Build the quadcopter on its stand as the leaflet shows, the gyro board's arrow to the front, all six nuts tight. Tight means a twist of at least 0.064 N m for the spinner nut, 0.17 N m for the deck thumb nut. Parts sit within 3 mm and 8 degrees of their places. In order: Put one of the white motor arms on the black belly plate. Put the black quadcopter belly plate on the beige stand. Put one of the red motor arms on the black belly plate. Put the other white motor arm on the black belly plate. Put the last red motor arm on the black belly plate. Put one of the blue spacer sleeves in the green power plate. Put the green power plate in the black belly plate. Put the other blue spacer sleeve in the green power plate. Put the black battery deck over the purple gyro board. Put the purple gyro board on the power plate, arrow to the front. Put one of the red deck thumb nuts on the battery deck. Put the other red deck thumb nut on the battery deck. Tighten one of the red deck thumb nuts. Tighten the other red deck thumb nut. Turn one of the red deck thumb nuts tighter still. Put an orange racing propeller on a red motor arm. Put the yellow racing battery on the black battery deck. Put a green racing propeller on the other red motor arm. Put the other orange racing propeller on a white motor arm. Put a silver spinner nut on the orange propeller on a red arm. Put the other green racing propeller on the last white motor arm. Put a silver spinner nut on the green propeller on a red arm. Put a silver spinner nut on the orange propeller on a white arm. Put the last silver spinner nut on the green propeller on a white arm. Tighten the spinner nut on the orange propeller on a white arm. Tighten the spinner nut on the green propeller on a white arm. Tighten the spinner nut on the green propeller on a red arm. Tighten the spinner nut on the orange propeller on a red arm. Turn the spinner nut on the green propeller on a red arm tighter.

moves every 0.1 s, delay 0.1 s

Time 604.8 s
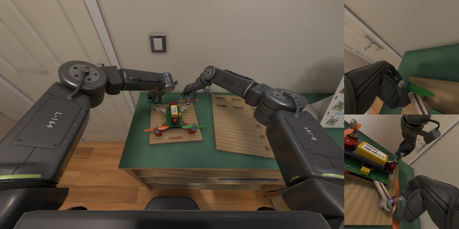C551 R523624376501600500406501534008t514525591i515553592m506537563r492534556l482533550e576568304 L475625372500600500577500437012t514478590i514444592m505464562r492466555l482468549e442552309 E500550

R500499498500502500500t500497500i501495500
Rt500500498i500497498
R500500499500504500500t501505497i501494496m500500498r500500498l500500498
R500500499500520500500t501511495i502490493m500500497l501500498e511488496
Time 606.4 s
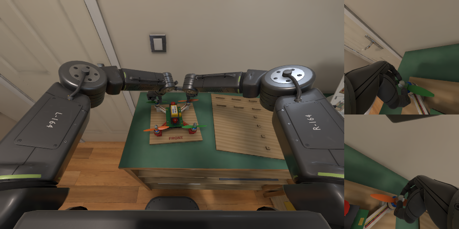C551 R524625376500600500529500596006t514526590i515552592m506537556r492534551l482534546e572552306 L475625372500600499577500437012t514478590i514444592m505464562r492466555l482467550e442552309 E500550

R500500499500441500500t500497500i500502499
R500499499500438500500t500497500i500503500
R500498500501441501500t500499500
R499497501501445501500
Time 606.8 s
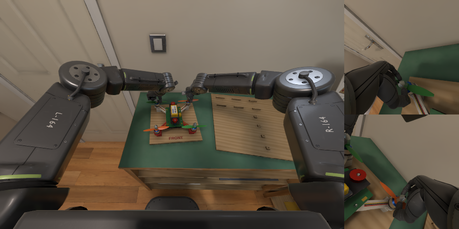C551 R524625376501600498463503593011t514522590i515555592m506537556r492534551l482534546e581554303 L475625372500600499577500437012t514478590i514444592m505464562r492466555l482467550e442552309 E500550

R499498502501445501500i500502499m500500502r500500502l500500501e497544501
R499499500501442501500m500500504l501499502
R499500498501451503500t500499500m500500504r500500503l501499502
R498499497501470503500m500500504l500499502
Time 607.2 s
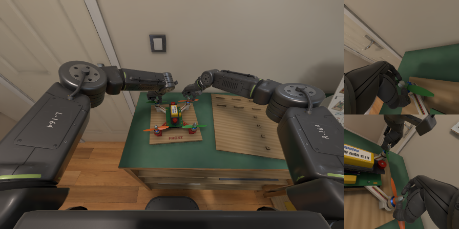C551 R524624377502600499413502550011t514523590i515557591m506537559r492534553l482533547e578567303 L475624372500600500577500437012t514478590i514444592m505464562r492466555l482467550e442551309 E500550

hold
R499499498r500500501l500500501
R500499498500499500500l500500501
hold
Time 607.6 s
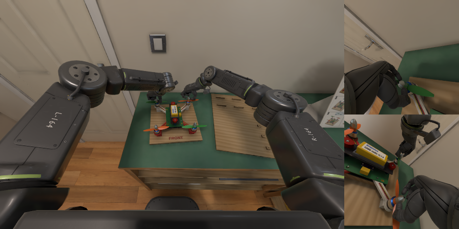C551 R523624376500600500406500534012t514522590i515557591m506537562r492533555l482533549e576569304 L475624372500600500577500437012t514478590i514444592m505464562r492466555l482467550e442551309 E500550

Rl500500501
hold
R499499498500505500500 L499499499500514500500
R500499498500512500500 L499499500500535500500i500501499
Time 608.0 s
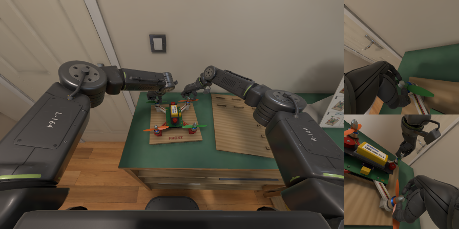C551 R523624376500600500406500534012t514522590i515557591m506537562r492534555l482533550e576569304 L475624372500600499577500436012t514478590i514444592m505464562r492466555l482467550e441551308 E500550

R500499498500513500500t500504500i500496500 L499499499500540500500t501495500i501506500e469490495
L499499498501527499500
Ri500496500 L499499498501512499500
R500499499500501500500t500500501i500496500 Lt500502500i501506500
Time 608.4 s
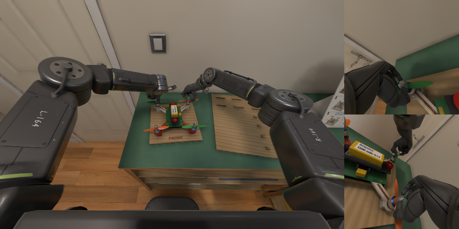C551 R524624376500600500411500545008t514525590i515554591m506537562r492534555l482533550e579568303 L475624373500600500547500412006t515474591i515448592m505464562r492466555l482467550e433548307 E500550

Rt500497500i500496500 Lt500499498i501505497
Ri500496500 Lt501492496i502510494m500500498r500500498l500500498
Rt501503498i501497498 Lt501484492i502514490m500500497
Rt501511496i501492495m500500498r500501498l501501498 Li502513491r500500497l501500498
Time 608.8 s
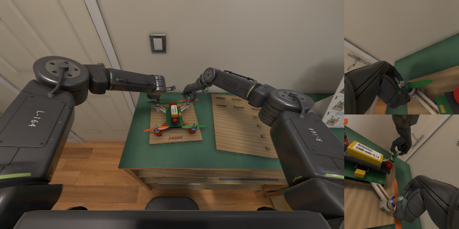C551 R523624376500600500411500545008t514523590i515550591m506537562r492534555l482533550e579568303 L475624372500600500547500412005t515475590i517451591m505464560r492466554l482467549e433548307 E500550

Rt501513495i502491494m500500497r500500497 Lt502483492i502515491m500500497l501499498
Rt500508497i501493497 Li501516490r500500498
R500499499500507499500i501493497m500500497r500500498l500500498 L500499499500507500500m500500497r500500498l500500498
R500500499500518499500r500500498l500500498e506489498 L500499499500518500500t503483491r500500498l500500498
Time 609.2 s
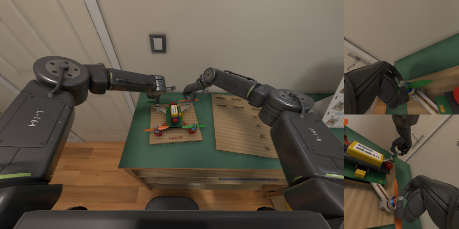C551 R523624376500600500411500546006t514525590i515550591m506537559r492534553l483533548e579567303 L475624373500600500547500411004t514474590i515450592m505464557r492466552l483466547e432548307 E500550

R501500499500527499500t501507498m500500497r500500498 L500499499500527500500
R501500499500532500500t501508497r500500498l500500498 L500500499500531500500m500500498r499500498l500500498
R501500498500526501500t502509496i502491495m500500497r500500498 L500499499500526500500
R500500498t502511495i502490494r500500498l500500498
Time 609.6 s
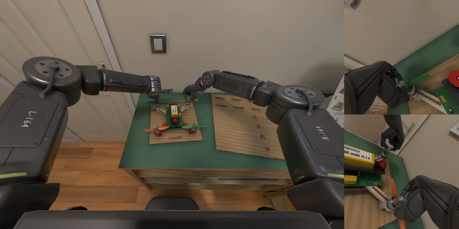C551 R524625377501600499429501571005t514526590i515550591m506537556r492534550l482534546e583561302 L475625373500600500518500402004t515474591i515450592m505464555r492467549l482466544e426548306 E500550

Rt502512494i502488493m500500498r500501498 Lm500499498r500499499l500499499
Rt503514493i503487492m500501498l500501498 L500499499500502500500
Rt503515492i501485491
Rr499501499
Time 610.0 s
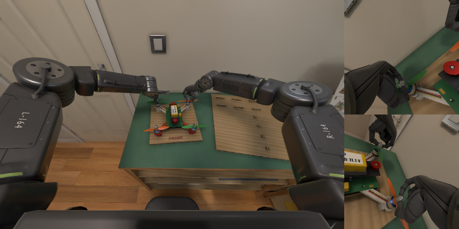C551 R524625376500600499435500576005t513526590i516550591m506538553r492535548l482534543e583561302 L475625373500600500508500400005t515474591i515450592m505463553r492466548l482465543e424548305 E500550

Rt504515493l500501499 Lr500499499
R500500498500507500500t503511495i501489494m500500499 L500500499500507500500
R500500498500518500500t503513494i501487493r500501499e495486502 L500500499500517500500e492500497
R500500498500527500500t504514492i502486491 L500500499500527500500
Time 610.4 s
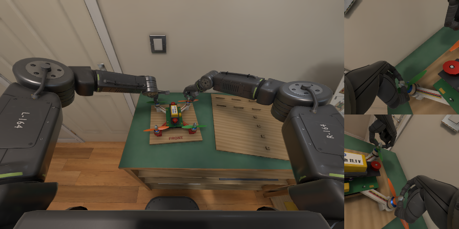C551 R524625376500600499442501581005t513526590i516550591m506538552r491535547l482535542e583559302 L475625373500600500501500400005t515474591i515450592m505463553r492465547l482465543e423548305 E500550

R500500498500532499500t504515492i502485491 L499499499501531500500
R500500498500526499500 L499499499501526500500
R500500498501516500500
hold
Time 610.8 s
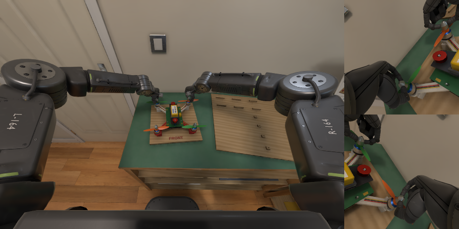C551 R524625376500600499468501595005t513526590i516550591m506538552r492536547l482535542e581554303 L476625373500600500472500404005t515474591i515450592m505463553r492465547l482465543e419548303 E500550

hold
hold
R499500498 L500499499500502500500
Rt502507497i500493496 L500500499500512500500
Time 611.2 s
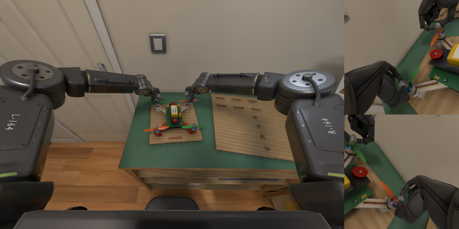C551 R524625376500600500471500596005t513526590i516550591m506538552r492536547l482535542e580554303 L475625373500600500469500405005t515474591i515450592m505463553r492465547l482465543e418548303 E500550

R499500498500499500500t500499500i500499500 L500500499499522500500
R499500498500498500500i500501500 L500500499500529500500
Rt500498500i500502500 L500499499501530499500
Rt500497500i500503500 L499499499501522499500e495514499
